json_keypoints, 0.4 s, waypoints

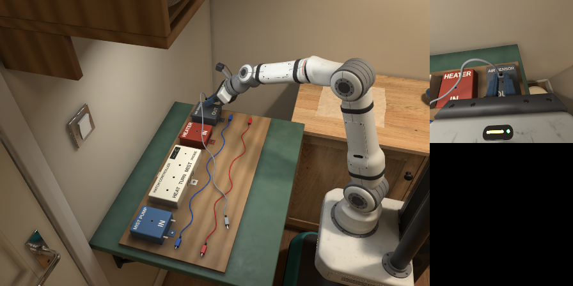R 667 -207 97, 73 -3 -68, -5 -100 -1, 12. Camera 285 866 990, 23 -68 -70, -96 -29 -3
{"arm": {"points": [579.7, -203.3, 179.2, 668.1, -190.9, 97.4, 666.6, -222.7, 97.2]}}

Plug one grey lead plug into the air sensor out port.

{"arm": {"points": [579.9, -203.6, 176.6, 667.8, -197.1, 94.6, 666.9, -217.1, 94.5]}}
